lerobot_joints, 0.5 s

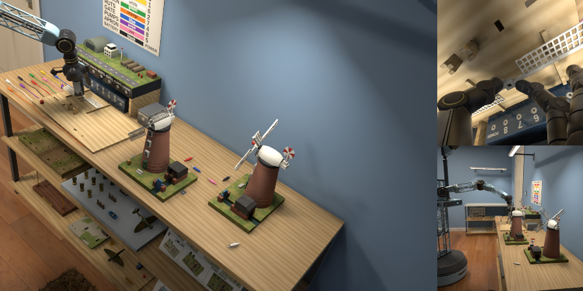R joints -51 76 -58 68 -113 -55 90, 893 344 64, 21 3 -98, 15 99 6, 18, tips 0 -23 174, 30 97 176, 0 18 176, -30 97 175. Torso joints 578. Base. Camera 727 -1402 1106, 39 71 -58, 92 -36 18
{"j1.pos": -50.6, "j2.pos": 76.2, "j3.pos": -58.0, "j4.pos": 67.7, "j5.pos": -112.8, "j6.pos": -55.3, "j7.pos": 89.6, "grip.pos": 12, "thumb_x.pos": 0.0, "thumb_y.pos": -23.1, "thumb_z.pos": 174.4, "index_x.pos": 30.3, "index_y.pos": 97.4, "index_z.pos": 175.6, "middle_x.pos": 0.0, "middle_y.pos": 18.5, "middle_z.pos": 176.1, "ring_x.pos": -30.3, "ring_y.pos": 97.0, "ring_z.pos": 175.2, "t1.pos": 578.3, "forward.pos": 0.0, "left.pos": 0.0, "turn_left.pos": 0.0}

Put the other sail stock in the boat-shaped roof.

{"j1.pos": -50.7, "j2.pos": 75.8, "j3.pos": -58.3, "j4.pos": 67.9, "j5.pos": -113.1, "j6.pos": -55.8, "j7.pos": 89.7, "grip.pos": 2, "thumb_x.pos": 0.0, "thumb_y.pos": -6.2, "thumb_z.pos": 168.4, "index_x.pos": 30.3, "index_y.pos": 96.9, "index_z.pos": 175.9, "middle_x.pos": 0.0, "middle_y.pos": -7.5, "middle_z.pos": 164.1, "ring_x.pos": -30.3, "ring_y.pos": 94.7, "ring_z.pos": 176.1, "t1.pos": 578.2, "forward.pos": 0.0, "left.pos": 0.0, "turn_left.pos": 0.0}
